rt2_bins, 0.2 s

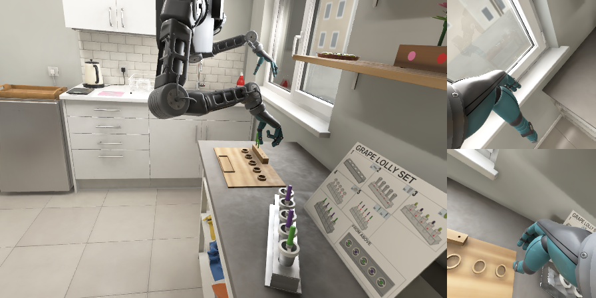R 376 -115 174, 0 -1 -100, 100 6 -1, 35, tips 15 22 124, 24 72 125, 6 72 125, -10 40 66. L 323 499 384, 0 0 -100, -100 0 0, 96, tips 15 12 123, 21 -106 124, 4 -106 125, -13 -107 122. Base. Camera 334 -1195 553, -12 92 -37, 98 16 8

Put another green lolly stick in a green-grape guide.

0 123 166 126 128 127 155 163 128 128 128 128 128 128 128 128 128 128 128 128 128 128 128 128 128 128 0 128 128 128 128 128 128 128 128 128 128 128 128 128 128 128
